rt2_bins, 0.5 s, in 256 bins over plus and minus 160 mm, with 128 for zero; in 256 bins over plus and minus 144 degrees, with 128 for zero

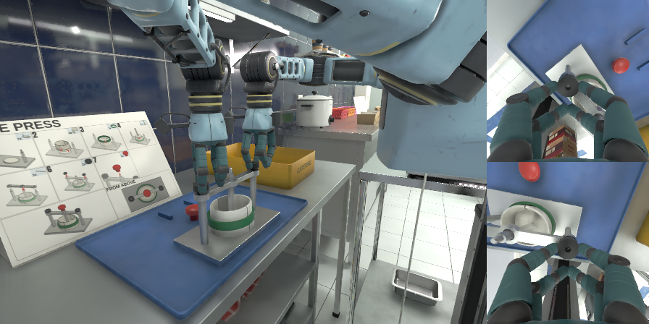R 379 3 147, 0 0 -100, 11 -99 0, 25, tips 19 -20 130, 19 21 131, -19 5 126, -19 -6 126. L 399 174 148, 0 0 -100, 73 -69 0, 25, tips 18 21 131, 19 -21 131, -19 -6 126, -19 6 126. Base. Camera 102 542 310, 50 -83 -25, -86 -51 -2

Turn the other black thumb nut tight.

0 139 140 128 128 128 71 234 128 127 129 128 130 129 128 130 128 128 127 128 128 143 128 128 128 71 232 128 130 129 128 126 129 128 126 129 128 130 129 128 128 128
